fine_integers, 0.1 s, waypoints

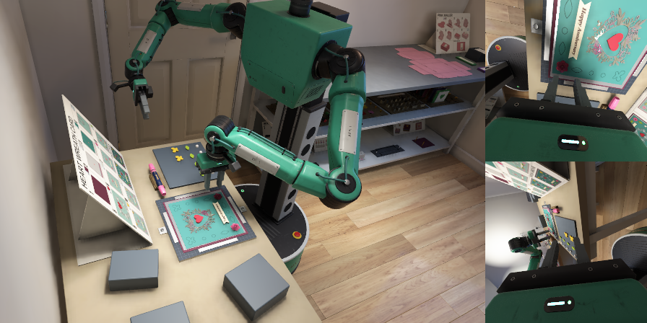R 487 -282 944, 29 85 -44, -15 -41 -90, 31. L 508 141 908, 0 0 -100, 95 -31 0, 31. Base. Camera 1092 727 1666, -61 -50 -62, -71 69 14
48697,-28180,94443,-20010,3372,-1995,3123,50835,14078,90788,25367,18481,-15,3101,0,0,0

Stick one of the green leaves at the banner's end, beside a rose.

48686,-28201,94416,-20013,3312,-2104,3123,48608,8534,90714,25407,18361,40,3200,-3,-4,0
